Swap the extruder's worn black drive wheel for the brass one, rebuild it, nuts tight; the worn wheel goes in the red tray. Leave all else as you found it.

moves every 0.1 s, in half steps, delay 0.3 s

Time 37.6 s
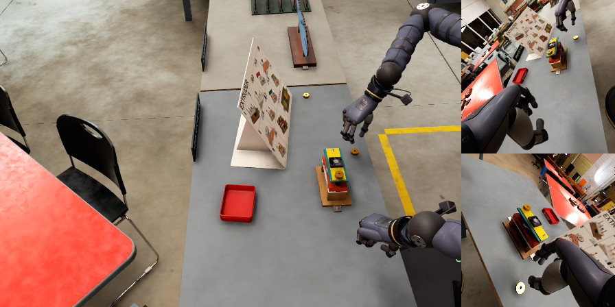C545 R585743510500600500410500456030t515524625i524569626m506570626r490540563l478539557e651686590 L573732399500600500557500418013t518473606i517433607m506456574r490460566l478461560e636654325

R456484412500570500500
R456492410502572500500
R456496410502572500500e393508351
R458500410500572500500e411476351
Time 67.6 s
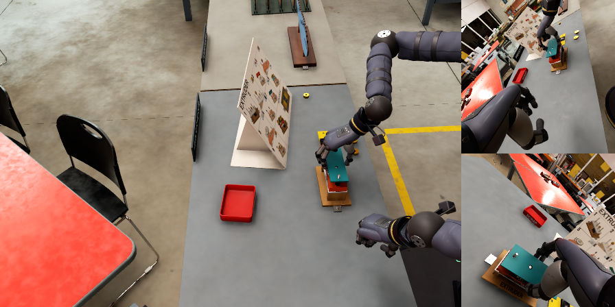C545 R564744483500600500400500499052t515510624i524577626m506577626r490540566l479540559e612691561 L573732399500600500557500418013t518473606i517433607m506456574r490460566l478461560e636654325

R500472522t499496502i501499501m500500502r500500503l500499502 L492506551500484500500
Rt499495503i501500502m500500503
R500500502t499496503i501500502m500499503 L500498502
Rt500502501i500496501m500496501
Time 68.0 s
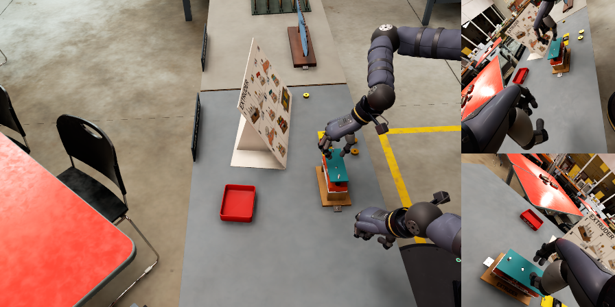C545 R564735484500600500400500499019t516532621i523566624m506566623r490540563l479540556e613687563 L572733407501600500563500422013t518473606i517433607m506456574r490460566l478461560e630662325

Rt500505500i500494500m500494500
Rt500506500i500493500m500494500
Rt500505500i500493500m500494500
Rt500505500i500493500m500494500
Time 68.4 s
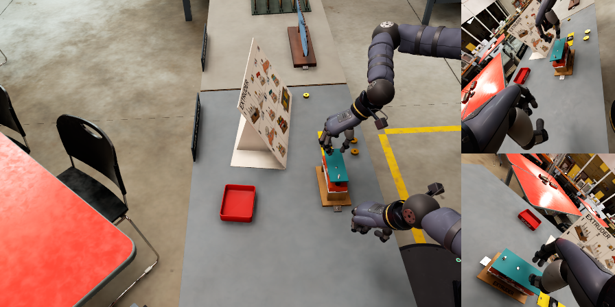C545 R564733486500600500400500499021t515528625i524565626m506564626r490540566l479539559e613686564 L572734410500600500565500424013t518473606i517433607m506456574r490460566l478461560e627666325

Rt500505499i500493499m500494499
Rt500499500i500498500m500502500
Rt500489500i500514500m500513500
R500500500500498500500t500480500i500519500m500522500
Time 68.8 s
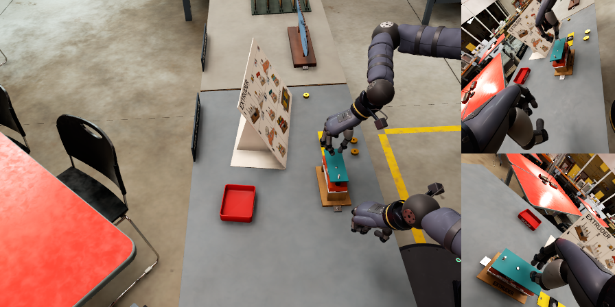C545 R564734486500600500400500499007t515535625i524557626m506557626r490540566l479539559e613686564 L572734410500600500565500424013t518473606i517433607m506456574r490460566l478461560e628666325

Rt500475500i500528500m500526500
R500498502500502500500t500481500i500521500m500519500
hold
R500500498
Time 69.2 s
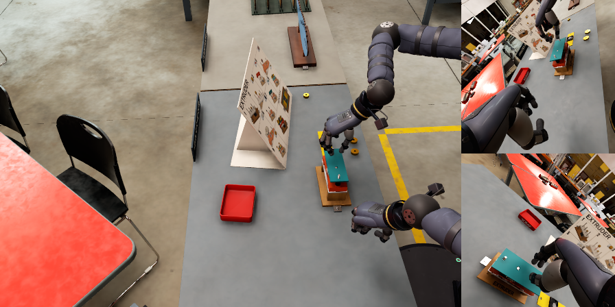C545 R564734486500600500400500499024t515527625i524565626m506567626r490540566l479539559e613686564 L572734410500600500565500424013t518473606i517433607m506456574r490460566l478461560e628666325

R501500492
R500500486
R500506486
R501514490
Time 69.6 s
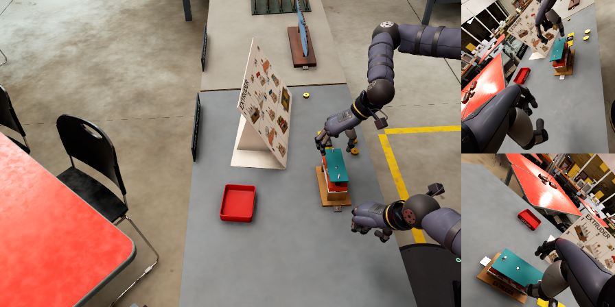C545 R564733486500600500400500499062t515508625i524585626m506585626r490540566l479539559e613686564 L572734410500600500565500424013t518473606i517433607m506456574r490460566l478461560e628666325

R501520494
R500520498
R500520500
R500522500
